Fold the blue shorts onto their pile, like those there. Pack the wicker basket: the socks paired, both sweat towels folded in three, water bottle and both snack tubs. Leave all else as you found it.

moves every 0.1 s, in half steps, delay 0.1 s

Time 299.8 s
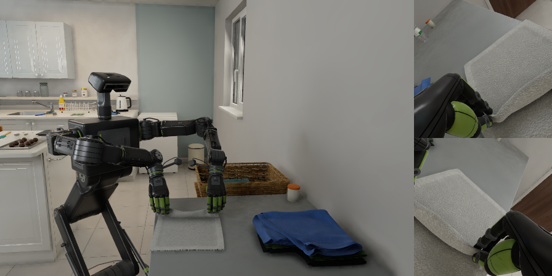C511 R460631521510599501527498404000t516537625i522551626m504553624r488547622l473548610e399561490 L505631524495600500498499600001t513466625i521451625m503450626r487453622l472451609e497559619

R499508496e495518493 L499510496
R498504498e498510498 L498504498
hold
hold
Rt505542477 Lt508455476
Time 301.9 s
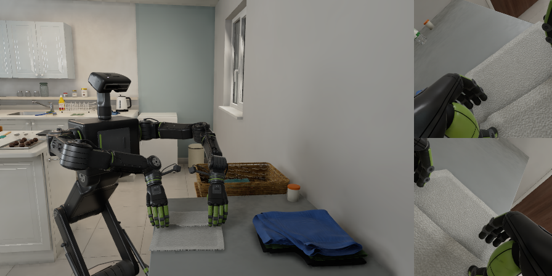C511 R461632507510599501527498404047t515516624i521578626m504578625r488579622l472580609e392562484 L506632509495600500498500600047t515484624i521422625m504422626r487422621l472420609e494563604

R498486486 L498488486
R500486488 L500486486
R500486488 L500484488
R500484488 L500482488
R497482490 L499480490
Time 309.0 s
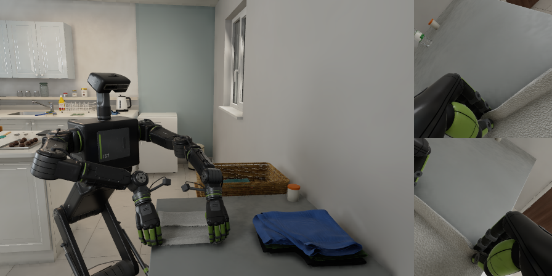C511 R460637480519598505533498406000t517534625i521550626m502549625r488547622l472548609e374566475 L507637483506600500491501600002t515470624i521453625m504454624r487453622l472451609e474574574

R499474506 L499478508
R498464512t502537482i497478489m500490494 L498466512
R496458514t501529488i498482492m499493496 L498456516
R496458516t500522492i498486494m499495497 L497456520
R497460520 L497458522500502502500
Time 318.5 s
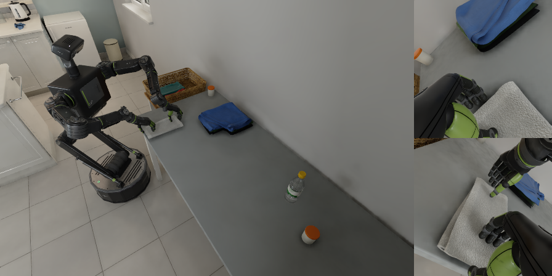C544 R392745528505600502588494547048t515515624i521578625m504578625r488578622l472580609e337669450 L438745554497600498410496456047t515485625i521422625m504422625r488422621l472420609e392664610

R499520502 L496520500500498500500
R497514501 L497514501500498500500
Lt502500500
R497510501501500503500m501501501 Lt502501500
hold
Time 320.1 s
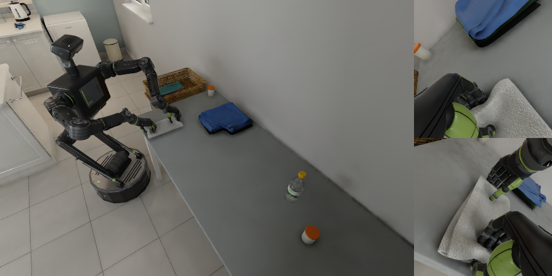C544 R394746529507600503588492548027t515524624i521566625m504566625r487566622l472567609e339671452 L436746553496600498411496455029t513479624i521434626m504434626r488434621l472434609e392665609

R501512503t500505500i500497501m500496501r500495500l500495500 Lt502496501i500506500m500506500r500505500l500505500
R501512503t500505500i500497501m500496501r500495500l500495500 L494512501t502501501i500506500m500506500r500505500l500505500
R503512502t499505500i500497501m500496501r500494500l500495500 L494514501t502502500i500506500m500506500r500505500l500505500
R503512502t499506499i500496500m500496500r500494500l500495500e508496510 L493514500i500506500m500506500r500505500l500505500
R502512504t500507499i500496500m500496500r500494500l501495500 Li500507499m500506499r500505500l500505500
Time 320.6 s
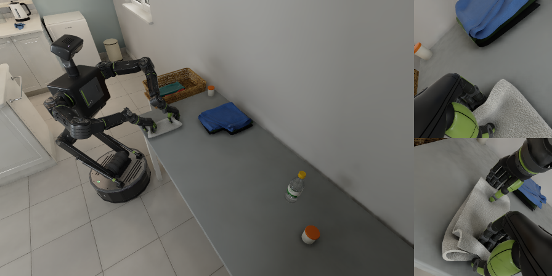C544 R396746530507600503588492548017t515528625i521560625m504560625r487560622l472560609e339671452 L436746553497600498411496455020t513476624i521441626m504442626r488441622l472441609e392665609

R502512504t500502499i500496500m500496500r500494499l501495500 L491512499i500507499m500506499r500505500l500505500
R502512501i500496500m501496500r500493499l500495500 L491512499i500507499m500506499r500505500l500505500
R503514502i500496500m501496500r500494500l500495500 L490512496i500507499m500506499r500505500l500505500
R503514502i500496501m500496501r500494500l500495500 Li500507498m500506499r500505500l501504500
Ri500496500r500495500 L489514498t501496500i499503499m500502499r500505500
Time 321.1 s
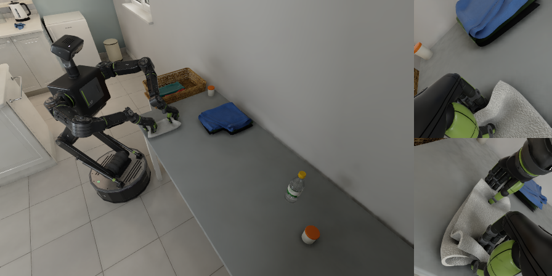C544 R398746531507600503588493548014t514524625i521553625m504553624r487550622l472551609e341670454 L435746552497600498411496455015t514478624i522448626m504448626r487450622l472450609e392665609

Rt501506499i501495499m500497501 Lt503479496i498511496m501506497
R497514501i501499499m500496500 Lt504464488i498518491m501510494l500501500
Rm500496500 Lt506456481i498525487m501514492
Rt501517497i499496498m500499499 Lt506457481i498525488m502514493
Rt503532491i498487495m501495497 L499514502i499523489
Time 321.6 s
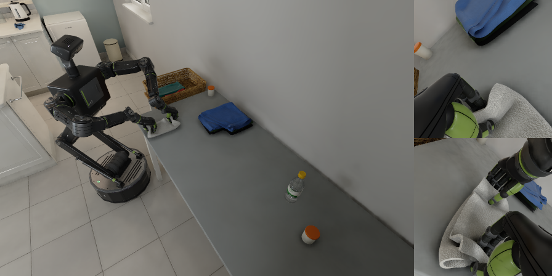C544 R398746531507600503588493548013t514523625i521551625m504550625r487548622l472549609e341670455 L434746552497600498411496455006t515472624i520451625m506450625r487453622l472451609e392665609

Rt506545481i498480490m501491494 Lt505459481i498523488m499514494
Rt507546479i498477489m501489494 Lt505457480i497523487m503514494
Rm501488494
Rt508543479i498477488 Lm501514493
Rt508544479i497476488m501486494
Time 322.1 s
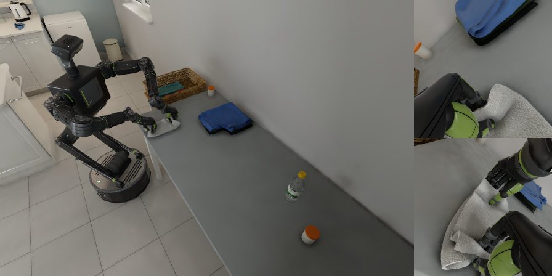C544 R398746531507600503588492548007t512529624i521550625m504551625r487548622l472549609e341670455 L434746552497600498411496455005t516471624i521451625m504451626r487453622l472451609e392665609

hold
R496512500t508544478 L499512502
R496506500t508545478i497476487m500485493 L499506502
R494496501t508546478 L500496500
R496482500 L500480500
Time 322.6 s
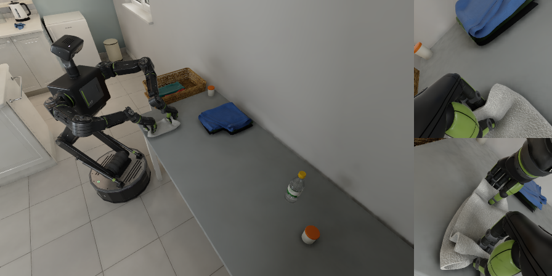C544 R398745531506600503588493548006t512529625i521549625m503550626r487548622l472549609e341669455 L434745552496600499411496455004t517471624i522451625m505451626r487453622l472451609e392665609

R496468500m502485493 L499466502e497476501
R494454501t508546477i497475487 L496452502t504458479i496524487
R494448501 L496446502
R494448501 L497448501500502500500
R496450502499504502500t508547477 L499450502500504500500
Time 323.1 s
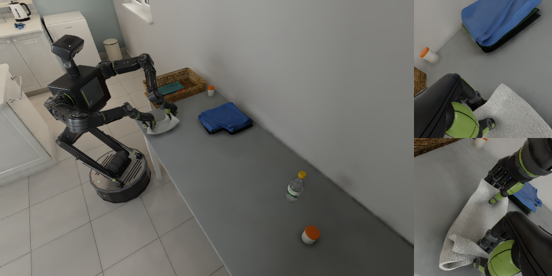C544 R397734531506600503588493547006t512529625i521549625m503550627r487548623l472549609e339661454 L434735552497600499411496455004t517470624i522451625m505451626r487453622l472451609e391658611

R499452506499508502500 L501450503500508500500
R499452513500512500500 L502452504500512500500
R496452521500512500500 L505454508500512500500e492474521
R496452526500512500500m503484491 L505452510500512500500e492474516
R495454530500512500500 L505454510500512500500
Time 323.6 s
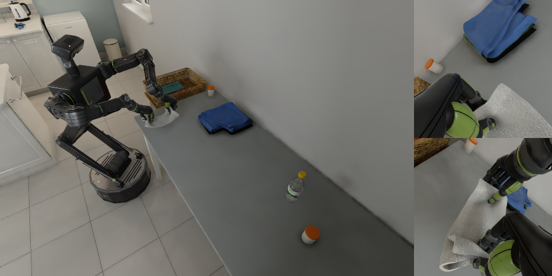C544 R397722535506600502592494539006t512529625i521549625m503551627r487548623l472549609e340653457 L435722554496600499407496464004t517470624i522451625m505451626r487453622l472451609e389651616

R496456533500512500500 L505456510498512499500
R498456534500512500500e513466536 L507458511498512499500
R499458535500514500500 L509458512500512500500
R498460537500514500500 L507462511500514500500
R498464534500514500500 L507462511500516500500
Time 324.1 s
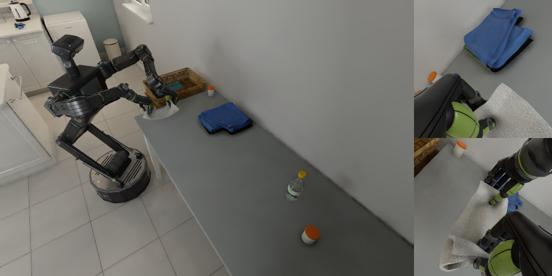C544 R397711544506600501596494528005t511529625i521549625m503551627r487549623l472549609e343645466 L438711557496600499403496475004t518470624i522450625m505452626r487453622l472451609e387648622

R499466535500516500500r501498499 L504464512500518500500
R500466538500518500500 L506466513500518500500
R501470540500520500500 L507470511500518500500
R501472540500518500500 L509472512500518500500
R501476536500516500500 L507474511501516498500t502458479
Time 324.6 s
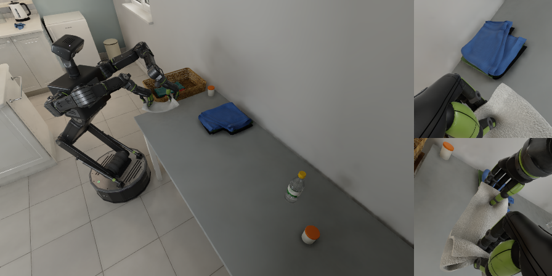C544 R398703554506600500599494512005t510529625i521549625m503551627r487549623l472549609e346639479 L440703560496600500400496491004t519470624i522450625m505452626r487453622l472451609e385646628

R502480532502514501500 L505478510501514498500e493492515
R501484524501510498500 L503484507500512500500
R498488515500508500500 L502490504
R496494507500504500500
L498498499500502500500
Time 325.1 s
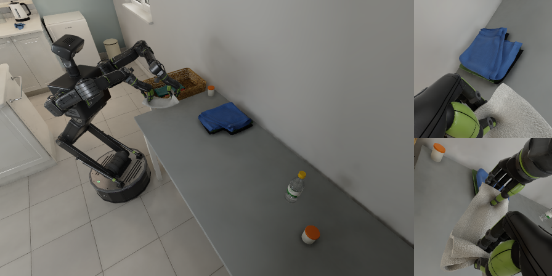C544 R399700560506600500600494503005t509529625i521549625m503551627r487549623l472549609e348637486 L441700562496600500400496500004t519470624i522450626m505452626r487453622l472451609e384645631

hold
Rm503484491 L497496498
hold
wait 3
B500501501
B500507507
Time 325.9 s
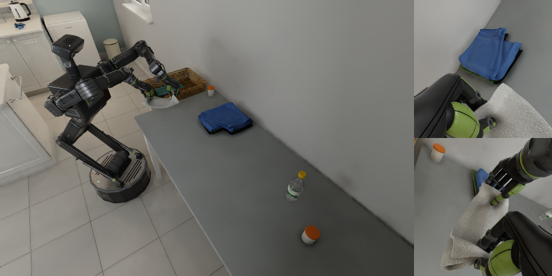C544 R399700560506600500600494503005t509529625i521549625m503551627r487549623l472549609e348637487 L441700562496600500400496500004t519470624i522450626m505452626r487453622l472451609e384645632

B499517517
R500498504 L500498504 B499528528
B498537538
B498545546
B497551552
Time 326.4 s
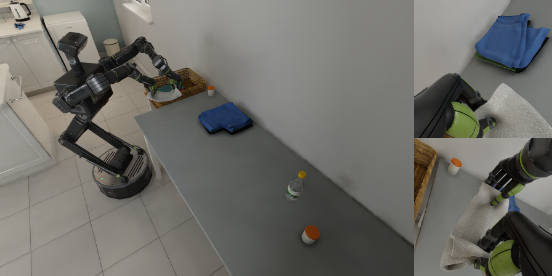C544 R402700588506600501599494514005t510530625i521549625m503551627r487549623l472549609e360637510 L444700594496600500401496489004t519470624i522450626m505452626r487453622l472451609e379645657

B497556556
B496558558
B496559560
B496557558
L497496498 B496552554
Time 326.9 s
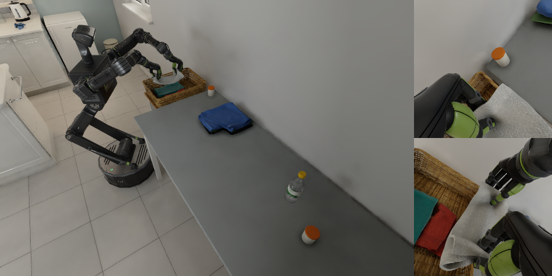C544 R399700642506600501594494535005t512530625i521549625m503551627r487549623l472549609e375637556 L439700658496600499405496468004t518470624i522450626m505452626r487453622l472451609e362645705

B497547549
B498540541
B499531532
B499522522
B500511511
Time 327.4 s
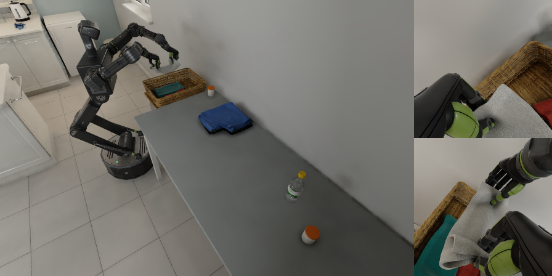C544 R391700677506600502588494548005t512530625i521549625m503551627r487548622l472549609e379637587 L428700697496600498411496455004t517470624i522450626m505452626r487453622l472451609e346645733

hold
hold
hold
hold
hold
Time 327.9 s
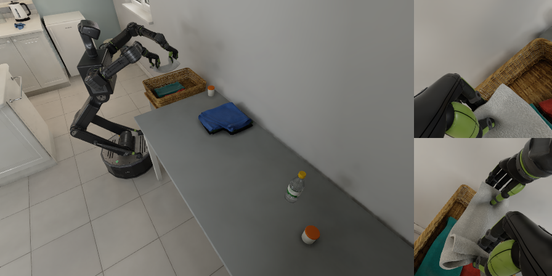C544 R391700676505600503587494548005t512530625i521549625m503551627r487548622l472549609e379637589 L428700697496600499411496455004t517470624i522450626m505452626r487453622l472451609e345645734

hold
hold
hold
hold
hold
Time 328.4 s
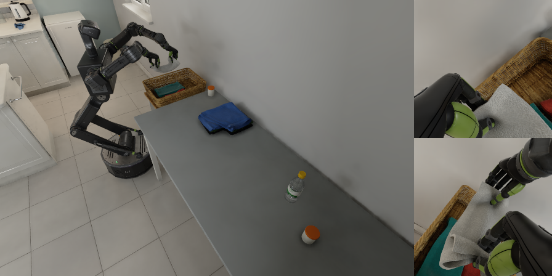C544 R391700677505600503587494548005t512530625i521549625m503551627r487548622l472549609e379637589 L428700698496600498411496455004t517470624i522450626m505452626r487453622l472451609e345645734

hold
R497504498 L498504499
R499514494 L498512496
R498524492 L499524494
R499532490 L500532493
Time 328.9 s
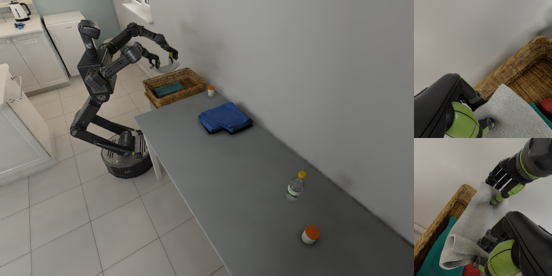C544 R390703677505600503587494548005t512530625i521550625m503551627r487548622l472549609e379638589 L428703698496600498411496455004t517470624i522450626m505452626r487453622l472451609e345646734

R499538490 L501538491
R497544489 L500544493
R496546491 L500546493
R498546492 L500546493e509516496
R498546492 L500544493
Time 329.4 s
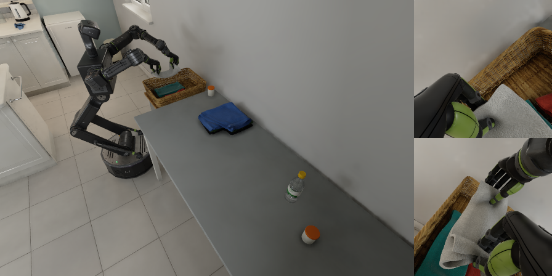C544 R391715675505600503587494548005t512530625i521550625m503551627r487548622l472549609e382644589 L428715697496600498411496455004t517470624i522450626m505452626r487453622l472451609e348651734

R498546492 L499546494501500498500
R497546493 L499546497
R498546496 L499546497
R498546496 L499544497
R498546496 L499546497
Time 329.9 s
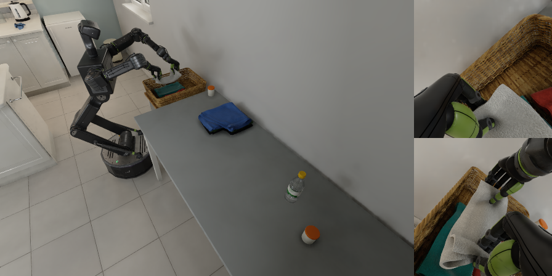C544 R390727674505600503587494548005t512530625i521550625m503551627r487548622l472549609e384650591 L428727696497600499411496455004t517470624i522450626m505451626r487453622l472451609e350656734

R499548497 L499546497e510520495
R499546497 L498546499e511520493
R498546499 L498546499e511524493
R498546499 L498546499e511528493
R497548498 L498546499e508524495
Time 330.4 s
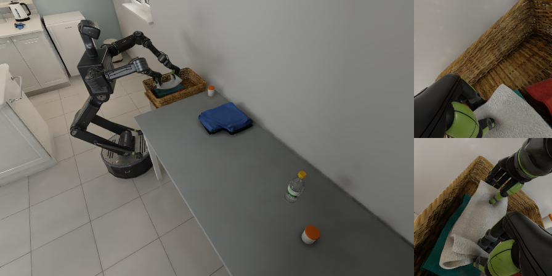C544 R390741674505600502587494548005t512530625i521550625m503551627r487548622l472549609e386660594 L428742696497600499411496455004t517470624i522450626m505451626r487453622l472451609e353663732

R498546496 L498544499
R499540497e505544503 L499540497
R499536497e507552497 L499534497
R499526497e505540492 L498526499
R499518497e502522497 L498518499
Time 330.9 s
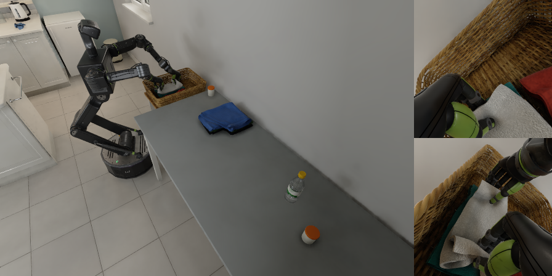C544 R391752674505600503587494548005t512530625i521550625m503551627r487548622l472549609e387670594 L428752696497600499411497455004t517470624i522450626m505451626r487453622l472451609e355669731

R497508498e501510498 L498508499
Re500498500
L498500499
hold
hold
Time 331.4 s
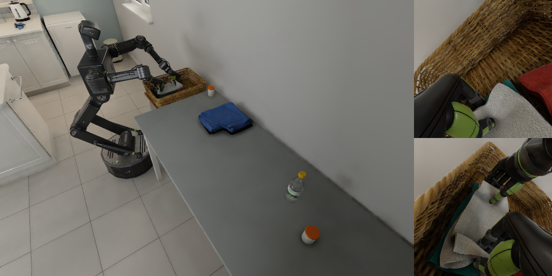C544 R390753674505600503587494548005t512530625i521550625m503551627r487548622l472549609e387672595 L428754696497600499411497455004t517470624i522450626m505451626r487453622l472451609e355670731

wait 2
R496500495t508546477i497476487m502485491r500499499 L500498500t504459480i496524487m501513492r500499500l500499500
R493500493t506532487i499489494m501496495r499508501l498507501 L502498501t502472489i498511494m500502496r499491501l498493501
R489500491t503505497i500511500m500513500r499520501l498517502 L505498503t499497498i500487501m500487499r499478501l497481502
R485498490t502487499i499523500m500524498r499527500l500529500 L510498504t498513500i500474500m500474499r500474501l499474500
R483498489t502482500i499524499m501523499r500520499 L513496506t498517501i499478500m500479500r501483499
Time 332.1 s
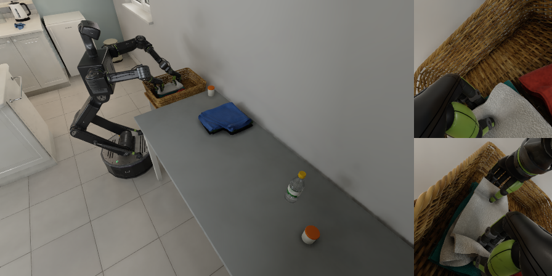C544 R389754673505600502587494548012t514532624i523559626m504560627r486561623l470561611e387671594 L429754697497600498411496455012t517469623i522442626m504443626r486438623l470438611e355670731

R483498489t501481501i498521498m501518498r501511498l502513498 L512496507t498517501i499481498m500483500r501491499
R484496488501500498500t500493500i499508499m500506499r501505499l501505499 L514496508t500507501i499493499r500494499l502493499
R483492489t500499500i499501500m499500500 L515494507t500501500i500498500m500497500
R485488490i500497501m500498501 L513490506
R488486493 L511486505t500498500
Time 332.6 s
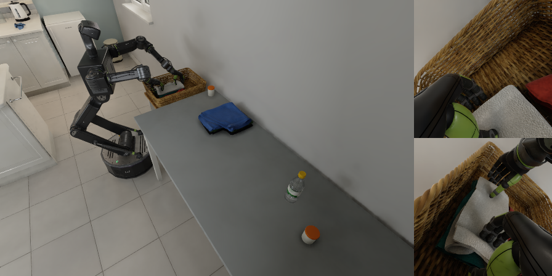C544 R385753670506600503587494548050t515515624i521580625m504579625r487578622l472580609e387671593 L433753699497600499411496455050t515486625i521421625m504422626r487423622l472420609e355671730

R492486495 L508484503i500501500
R495486497 L504482500
R498484496 L500482500e502486497
R498482496 L500482500e502486497
R497480498 L501480498
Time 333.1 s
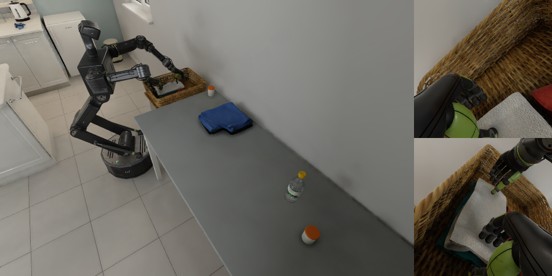C544 R383750669506600503587494548048t515515624i521578626m504578626r487579622l472580609e387669593 L435750700497600499411497455047t515484625i521422626m504422626r487422622l473420609e355669730

R498480499 L500480500
R498476499 L498476499
R498476496 L498476499
R498476496 L498474499
R499476497 L498474499
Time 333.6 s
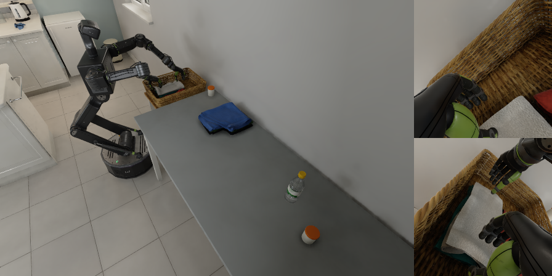C544 R383745669506600503587494548048t515515624i521578626m504578626r487579622l472580609e387665592 L435745700497600499411497455047t515484625i521422626m504422626r487422622l473420609e355666730

R498476499 L498476499
R498478499 L498478499
R498482499 L499482497
R498488499 L499486497
hold
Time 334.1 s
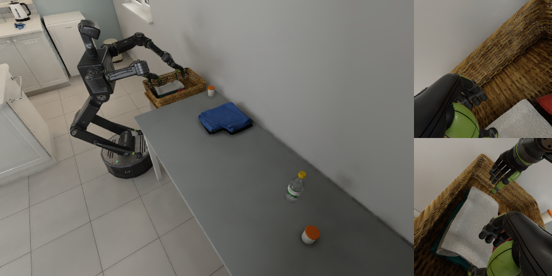C544 R383739669506600503587494548048t515515624i521578626m504578626r487579622l472580609e387661591 L435739700497600499411497455047t515484625i521422626m504422626r487422622l473420609e354664731

R498496496
hold
hold
R498498499
hold
L498498499
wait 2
R499494497 L498492499
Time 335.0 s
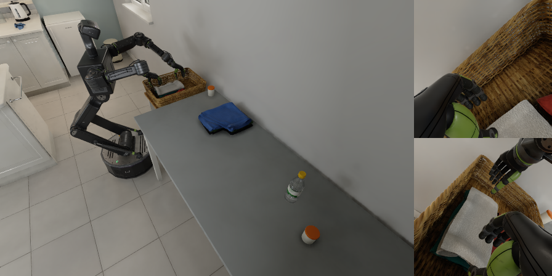C544 R383739669506600503587494548048t515515624i521578626m504578626r487579622l472580609e387661591 L435739701497600499411497455047t515484625i521422626m504422626r487422622l473420609e354664731

R499480497e501484498 L498480499e502480497
R498462499e501466498 L499462497e502462497
R498450499e501454498 L499448497e502454497
R498450496e499454497 L498448499e500456500
R499450497e499456497 L498450499e500458500
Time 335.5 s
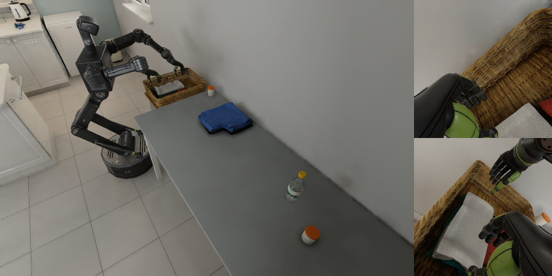C544 R383729669506600503587494548048t515515624i521578626m504578626r487579622l472580609e387652590 L435729701497600499411497455047t515484625i521422626m504422626r487422622l473420609e354654731

R498460499e500462500 L498460496e501464498
R498474499e502472501 L498474496e504470498
hold
hold
hold
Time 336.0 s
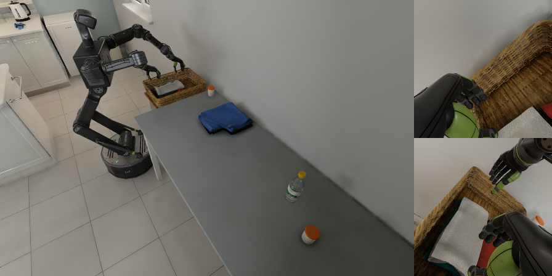C544 R383724669506600503587494548048t515515624i521578626m504578626r487579622l472580609e387646591 L435724700497600499411497455047t515484625i521422626m504422626r487422622l473420609e354648731

L498494499
hold
R500492496t500490500i500511500m500510500r501511500l500510499 L497490498t500506500i500494500m500494500r500494500l500494500
R503484492502502501500t500483500i500517500m500517500r501517500l501514498 L497480498501502498500
R507472485503504499500 L498464496501504498500
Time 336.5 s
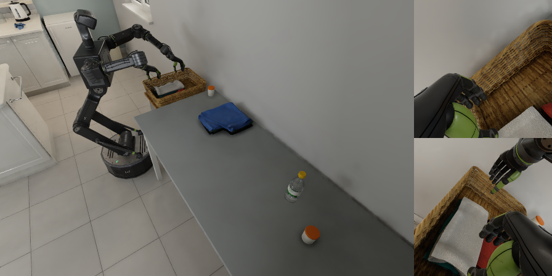C544 R383723669506600503587494548058t515510624i521584626m504584626r487585622l472587609e387646590 L435723701497600499411497455053t515487625i521419626m504419626r487419622l472416609e354648731

R514460478501504498500r500507500 L496446495501506498500
R520448472501506498500l500503499 L494432491502508497500
R523442467502508497500l499502499 L492426490502510497500
R528444463502508497500 L492422490502510497500e481462507
R532448461502506497500 L492422490500510496500e482462506
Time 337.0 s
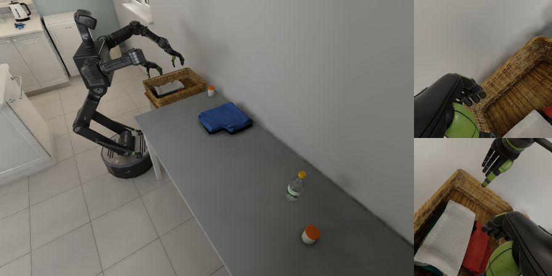C544 R390710662508600504590491542082t515498624i521594626m504595626r488595622l473594607e386637580 L434706699500600500407500462059t515490625i521416626m504416626r487416622l472414609e349640734

R535454458502508497500 L490426489500510496500e482468506
R536462457499508497500 L490430486502510497500
R540464454499508497500 L490432486502510497500
R543466454502508497500 L491434485500510496500
R547468451502508497500 L489438484500510496500
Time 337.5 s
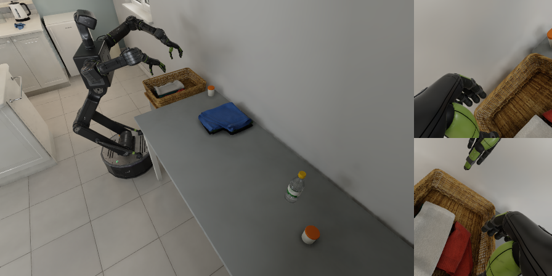C544 R401700651511599505593488536082t515498624i521594626m504595626r488595622l473593608e384632566 L432687696504600501404504471059t515490625i521416626m504416626r487416622l472414609e345632735

R551470449500510496500 L488438481501510498500
R553472448500510496500 L488440481501508498500e492474495
R556476448500508496500 L488442478500508496500e491472492
R557482446502508497500 L488448478500510496500
R552488450502508497500 L489456479502508497500
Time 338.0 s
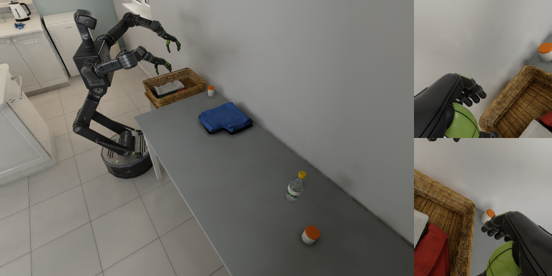C544 R416694638514599505595485528082t515498624i521594626m504595626r488595622l473593608e381632552 L430673691507600501402507479059t515490625i521416626m504416626r487416622l472414609e342626735

R545488458500506496500 L490464482501506498500
R532492471499504497500 L492474486501506498500
R521496482 L495484492
R507498493 L497492498
hold
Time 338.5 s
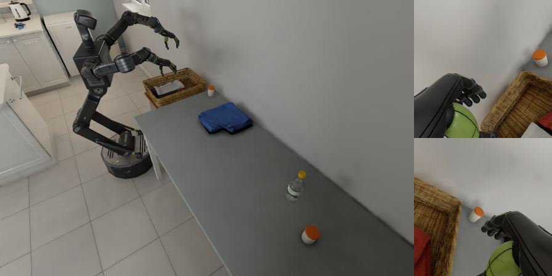C544 R424692631516599505595483525082t515498624i521594626m504595626r488595622l473593608e379633547 L429667689509600502402509483059t515490625i521416626m504416626r487416622l472414609e341624734

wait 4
R497498501
hold
hold
hold
B500498500
B498492500
B496483500
